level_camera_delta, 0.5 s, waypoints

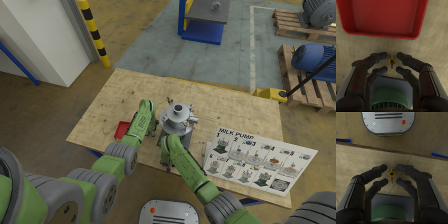R 13 886 262, 0 100 0, -99 0 11, 18, tips 18 -17 147, 18 17 146, -18 17 146, -18 -17 146. L -102 885 452, 0 100 0, 9 0 100, 18, tips 18 17 146, 18 -17 146, -18 -17 146, -18 17 146. Base. Head 6 56. Camera 1647, 0 83 56, 100 0 0

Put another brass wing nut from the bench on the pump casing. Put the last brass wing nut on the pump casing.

R500500500500500500484t500509500i500492500m500492500r500507500 L500500500500500500486t500493500i500508500m500507500r500491500 B500500500
